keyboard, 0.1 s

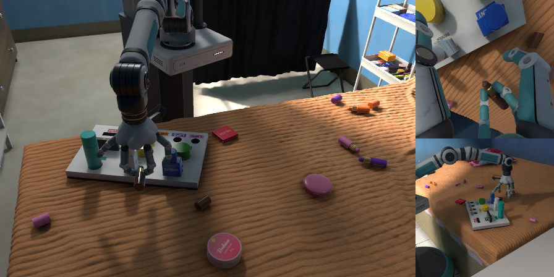R -171 624 729, 0 100 0, 5 0 -100, 98, tips 0 -123 124, 62 -20 147, 15 18 145, -15 19 146, -112 -36 130. Base. Camera 1398, 0 59 81, 100 -1 0

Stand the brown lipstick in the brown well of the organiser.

> x15 B 2 6 0.0
